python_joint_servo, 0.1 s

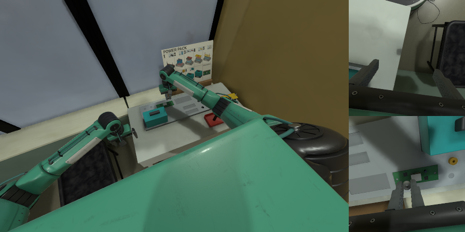R joints 45 25 -43 78 45 -99 35, 664 -225 862, 0 1 -100, 6 100 1, 15. L joints 43 34 -68 110 52 -96 67, 473 123 845, 0 0 -100, 0 100 0, 110. Torso joints 715. Base. Camera 121 -29 1493, 50 -23 -83, -41 -91 0
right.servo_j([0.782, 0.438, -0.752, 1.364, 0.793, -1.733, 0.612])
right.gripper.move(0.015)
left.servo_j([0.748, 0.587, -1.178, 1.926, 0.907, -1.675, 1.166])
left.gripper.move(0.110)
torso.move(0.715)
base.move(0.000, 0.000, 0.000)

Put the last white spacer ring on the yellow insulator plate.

right.servo_j([0.747, 0.569, -0.721, 1.451, 0.855, -1.744, 0.586])
right.gripper.move(0.000)
